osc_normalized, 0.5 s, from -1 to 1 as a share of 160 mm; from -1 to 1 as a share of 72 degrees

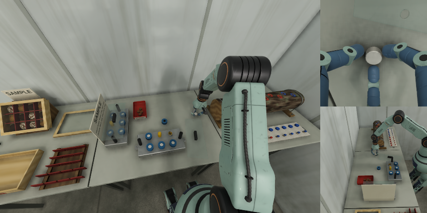R 485 -207 839, -1 1 -100, 60 80 1, 30, tips 0 -24 146, 19 11 145, -20 12 145. Base. Camera 48 190 1519, 63 -17 -75, -25 -97 0

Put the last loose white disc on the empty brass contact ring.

[0.000, -0.001, -0.016, 0.000, 0.000, 0.000, 0.62, 0.000, 0.004, 0.009, -0.005, 0.000, 0.015, 0.002, 0.000, 0.015, 0.000, 0.000, 0.000]
